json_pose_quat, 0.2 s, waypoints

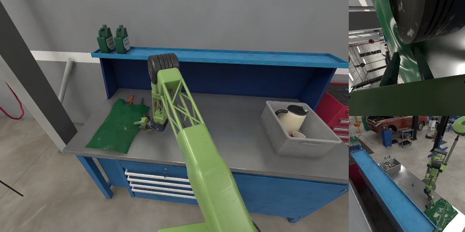R 909 373 41, 45 79 -41, -2 -45 -89, 36. Base. Camera 24 184 854, 76 -10 -64, -13 -99 0
{"arm": {"position": [0.909, 0.373, 0.041], "rotation": [0.509, -0.829, 0.130, -0.194], "gripper": 0.036}, "base": [0.000, 0.000, 0.000]}

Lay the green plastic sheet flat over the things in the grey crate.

{"arm": {"position": [0.915, 0.383, 0.039], "rotation": [0.509, -0.828, 0.131, -0.195]}}
